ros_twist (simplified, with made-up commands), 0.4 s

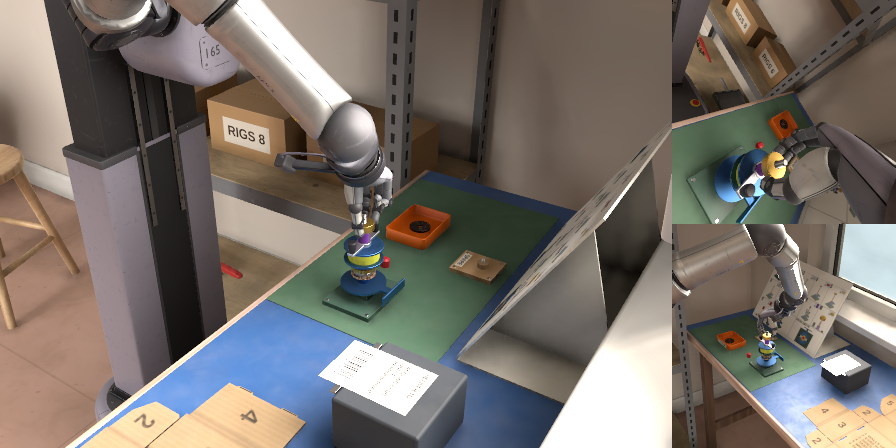R 449 -81 129, 1 0 -100, -22 98 0, 28, tips 13 19 105, 20 59 105, 5 60 105, -8 34 56. Base. Camera 931 -831 652, -50 70 -51, 82 57 -1

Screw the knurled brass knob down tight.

twist: {linear: {x: 0.000, y: 0.002, z: 0.000}, angular: {x: 0.00, y: 0.00, z: 0.05}}
gripper: {position: 0.010}
thumb: {thumb_x: 0.001, thumb_y: 0.018, thumb_z: -0.005}
index: {index_x: -0.002, index_y: -0.008, index_z: -0.002}
middle: {middle_x: 0.000, middle_y: -0.008, middle_z: -0.002}
ring: {ring_x: 0.000, ring_y: 0.000, ring_z: -0.003}
cmd_vel: {linear: {x: 0.000, y: 0.000}, angular: {z: 0.000}}
